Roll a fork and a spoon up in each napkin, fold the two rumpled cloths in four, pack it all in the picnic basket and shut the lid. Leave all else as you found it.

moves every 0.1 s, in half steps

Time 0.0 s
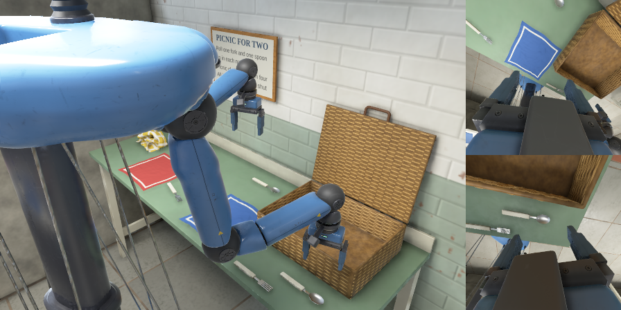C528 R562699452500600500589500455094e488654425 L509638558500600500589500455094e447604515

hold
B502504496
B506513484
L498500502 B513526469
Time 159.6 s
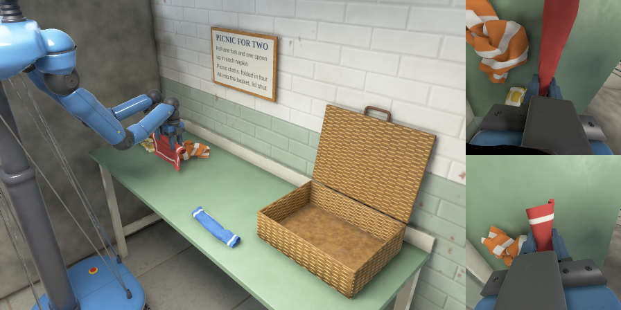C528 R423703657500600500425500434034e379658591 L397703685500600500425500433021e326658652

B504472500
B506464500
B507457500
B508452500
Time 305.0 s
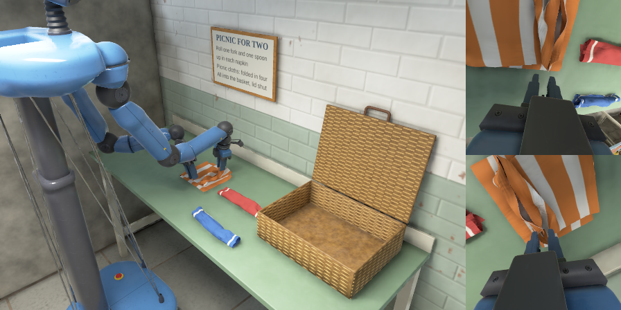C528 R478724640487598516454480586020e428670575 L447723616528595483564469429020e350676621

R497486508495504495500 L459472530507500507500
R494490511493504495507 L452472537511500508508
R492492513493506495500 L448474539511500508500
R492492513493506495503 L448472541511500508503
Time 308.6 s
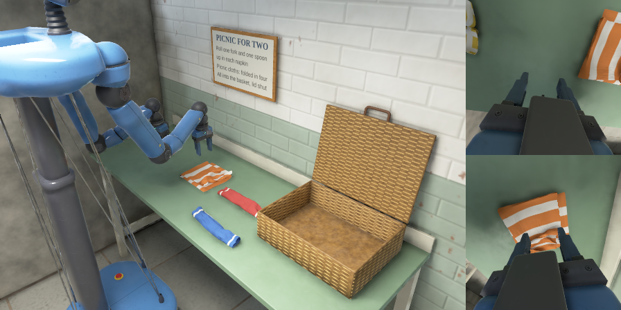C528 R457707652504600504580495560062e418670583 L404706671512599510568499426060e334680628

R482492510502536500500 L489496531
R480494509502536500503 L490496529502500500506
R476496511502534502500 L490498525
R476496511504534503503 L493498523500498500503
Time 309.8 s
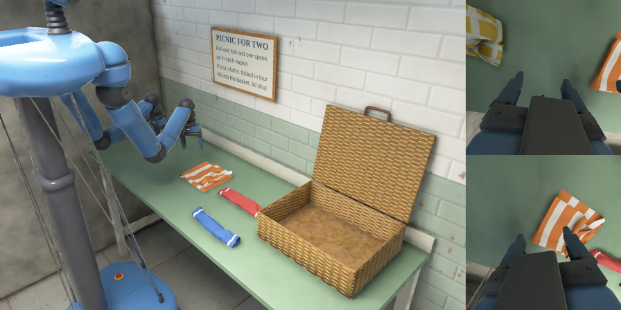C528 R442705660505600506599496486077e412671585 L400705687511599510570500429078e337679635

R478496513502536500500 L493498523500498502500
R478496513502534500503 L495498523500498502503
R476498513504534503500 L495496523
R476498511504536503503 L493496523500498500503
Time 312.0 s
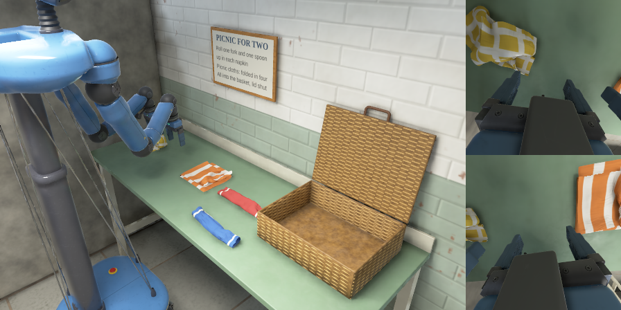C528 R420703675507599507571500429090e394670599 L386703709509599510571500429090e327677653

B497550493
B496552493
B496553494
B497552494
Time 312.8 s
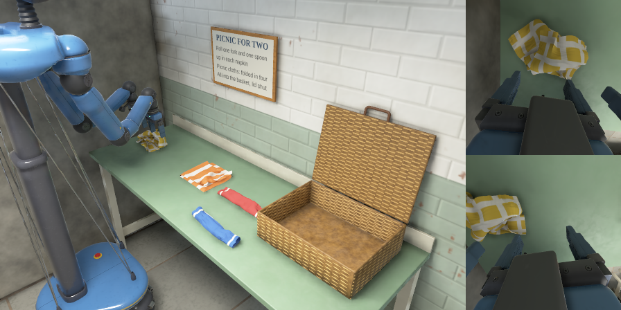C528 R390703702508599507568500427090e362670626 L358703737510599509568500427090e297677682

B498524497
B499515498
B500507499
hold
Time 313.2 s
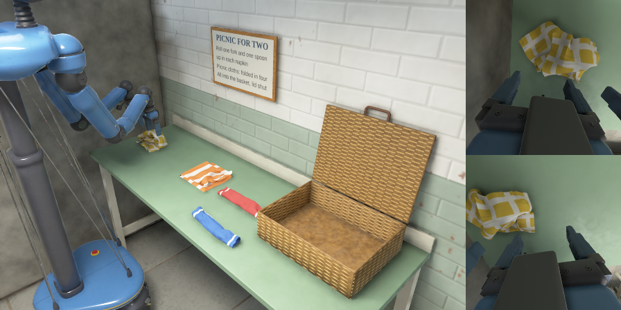C528 R384703708508599507567500426090e357670631 L352703743510599509568500426090e292677688

hold
hold
hold
hold
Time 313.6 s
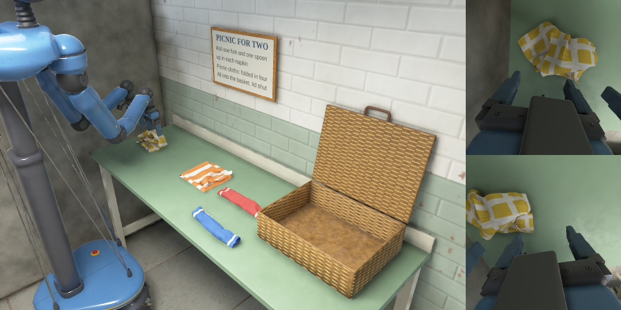C528 R385703707507599507567500426090e357670631 L353703742510599509568500426090e293677688

hold
hold
hold
hold
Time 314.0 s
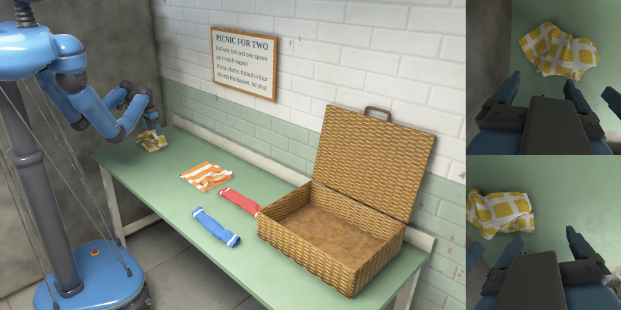C528 R384703708508599507567500426090e357670631 L352703743510599509568500426090e292677688

R501498494502500498500 L500500502500496500497
R500496488503498496496 L499502508498492500495
R501496480505498495500 L498502516498486500500
R502496472507498491495 L499504520498480500495
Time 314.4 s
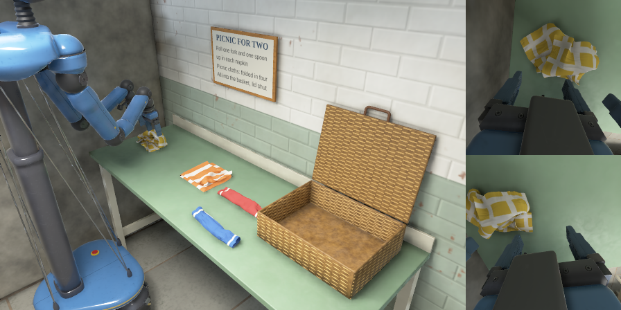C528 R385703705510599509568500427090e356672628 L352704745510599509572499431085e293676689

R504492462508496487500 L498506524496476501495
R504490456510496487494 L498506528496472501495
R504492456510496487500 L498506530496470501495
R504492456510496485497 L497508532496470501495
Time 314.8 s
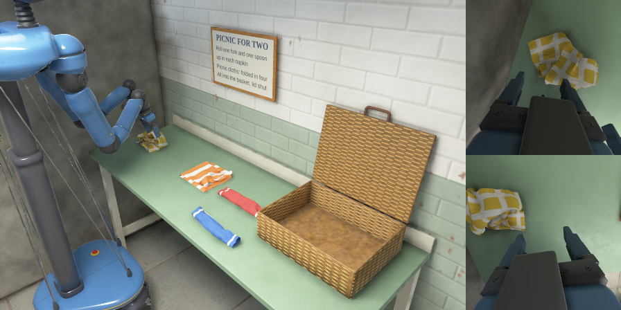C528 R386701697518597516570499428079e352677616 L352705750507599508583498445075e295675693

R502490456510496485500 L497508532496470499495
R504490456510496485496 L498508530496470499495
R504492456510496485500 L498508530496470501495
R505492454512496486500 L500508528496472501495
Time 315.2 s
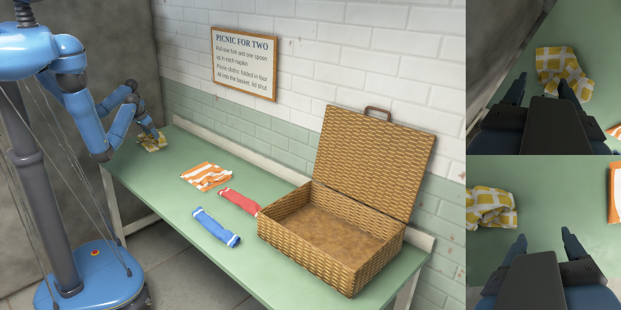C528 R387699686529592526572497431072e348681603 L351707758505600505595497469065e298672698

R503490452513496484500 L500514524496476501495
R504486448513496482500 L501520520498482502495
R502486444515496480500 L502528514498488502495
R503484440515496478497 L503536508498494502495
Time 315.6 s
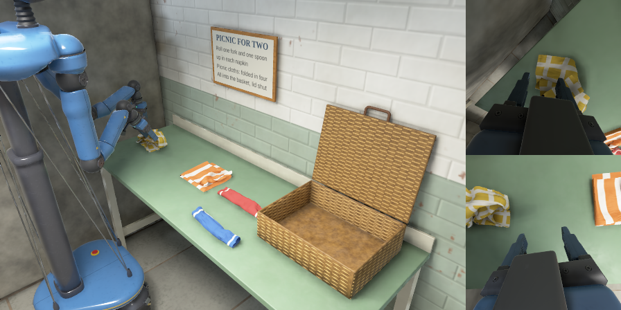C528 R387696675540584537574494433072e342682585 L352712762503600503599498483055e299670701

R501482439516494476500 L503540505497498504495
R501482439516494474500 L504542503497500504495
R502484446515496478500 L504538503498500502495
R501486454513496482500 L503530505498500502495
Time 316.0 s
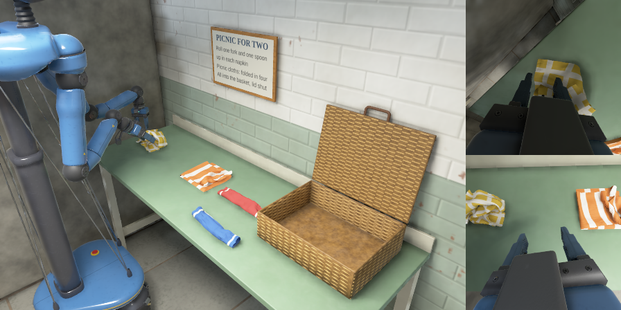C528 R388692662552571548575489435069e335678562 L353721763500600500599500484045e300669703

R501490468510498487500 L503520505500500500495
R499494482505498493500 L502512502500500500495
R499496492503500496500 L500508500500500500495
R500500498500500498500 L500502500
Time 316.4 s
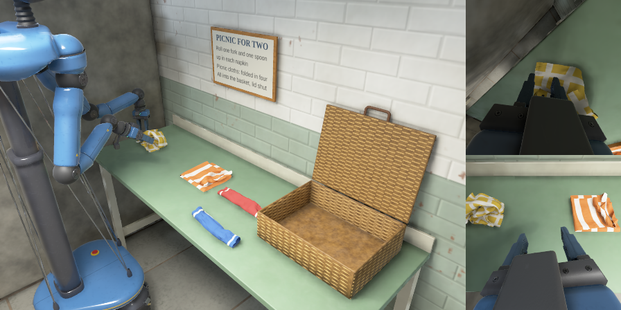C528 R388691656556565552575487435069e332674552 L353725764500600500599500484035e301669703

hold
R500500500
hold
L500502500
L502508500
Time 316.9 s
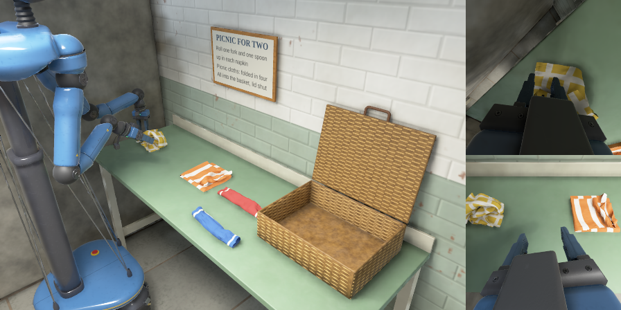C528 R388691657556564552575487435069e332674552 L353725764500600500599500484035e301669703

L502514502
L502520502500498500500
L503526505
L504528503500498502500
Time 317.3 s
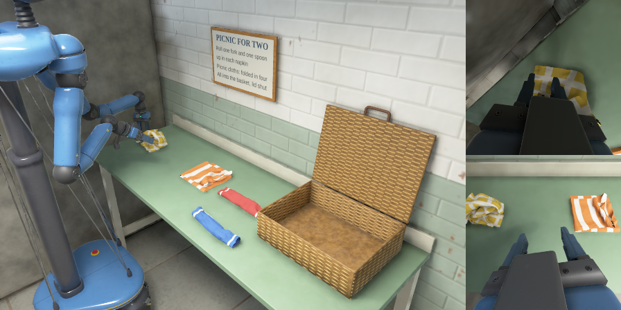C528 R388691657556564552575487435069e332674552 L354730764500600500599500485035e301668704

L504526503500498500500
L504522503500498500500
L502516502500498500500
L502508502
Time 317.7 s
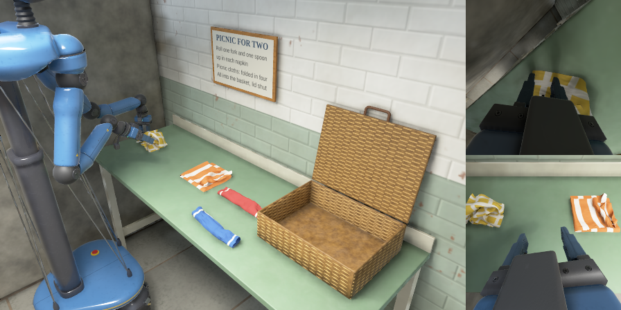C528 R388691657556564552575487435069e332674552 L354735765500600500599500486035e303667705

L500504500
hold
hold
L500500500
L500502500
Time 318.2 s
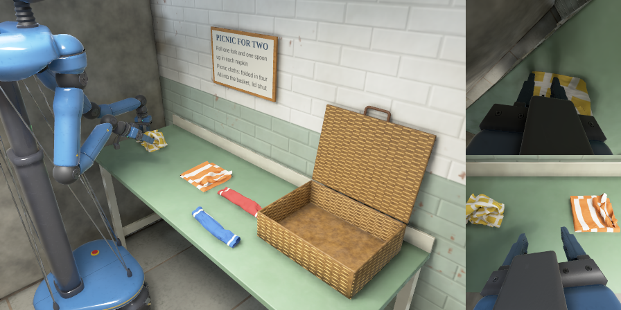C528 R388691657556564552575487435069e332674552 L354735765500600500599500487035e303667705

L500504500
L500506500
L500506500500500500497
L500508500500500500496
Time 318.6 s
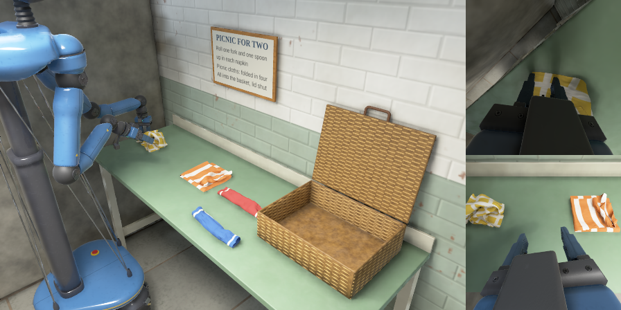C528 R388691656556564552575487435069e332674552 L354736765500600500599500487035e303667705

L500506500500500500505
hold
hold
hold
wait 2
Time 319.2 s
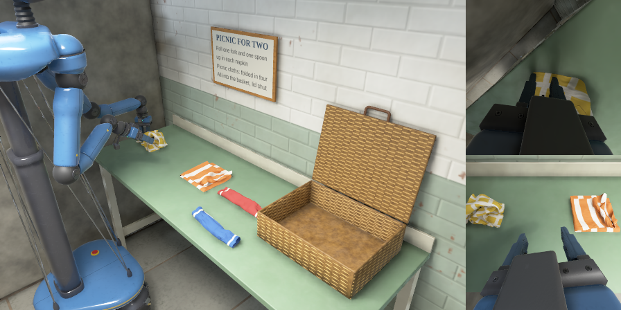C528 R388691656556564552575487435069e332674552 L355736765500600500599500487030e303667705

hold
L498508500
hold
L498506500
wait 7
L498508500
hold
L498506500
hold
hold
hold
hold
hold
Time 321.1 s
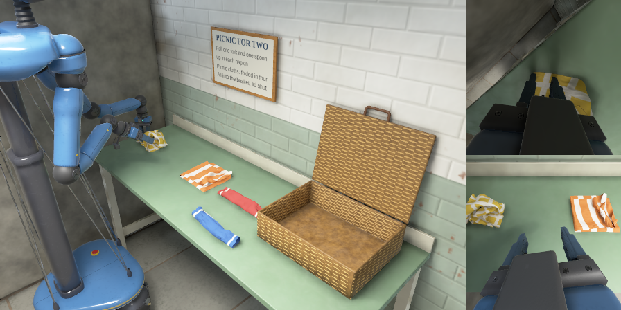C528 R388691656556564552575487435069e332674552 L355736765500600500599500487030e303667705

L498508500
hold
hold
L498506500
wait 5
L498508500
hold
hold
L498506500
hold
hold
hold
hold
L498508500
hold
hold
L498506500
hold
hold
hold
hold
L498508500500500500495
hold
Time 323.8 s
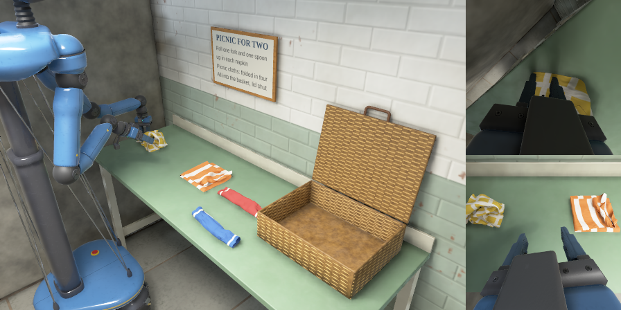C528 R388691656556564552575487435069e332674552 L355736765500600500599500487030e303667705

hold
L500506500
L500506500498500502495
hold
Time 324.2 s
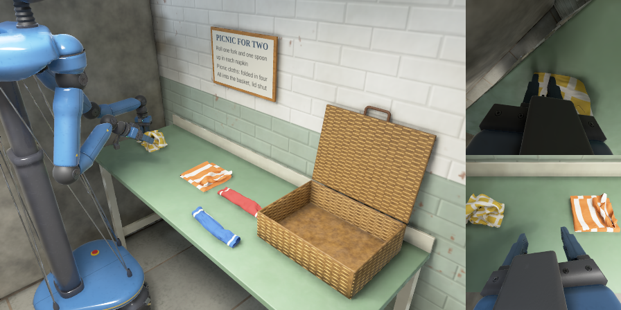C528 R388691656556564552575487435069e332674552 L354736765500600500599500487021e303667705

L498508498500500500496
hold
L498506498500500500495
hold
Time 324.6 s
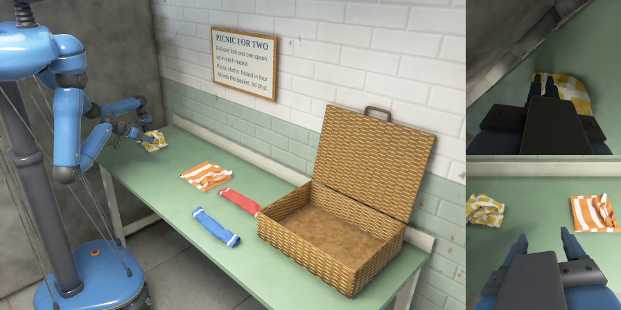C528 R388691656556564552575487435069e332674552 L355736765500600500599500487012e303667705

L498506500498500500497
hold
L498508498500500502497
hold
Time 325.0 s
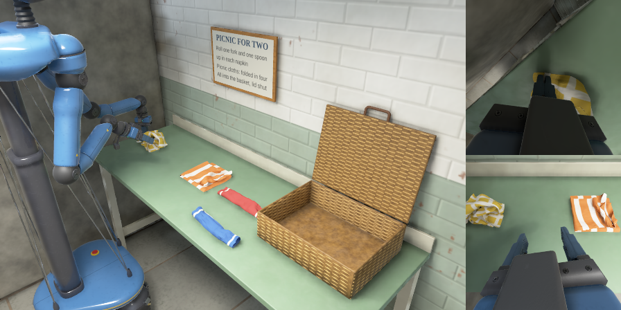C528 R388691656556564552575487435069e332674552 L354736765500600500599500487003e303667705

L500506498500500500506
hold
hold
hold
hold
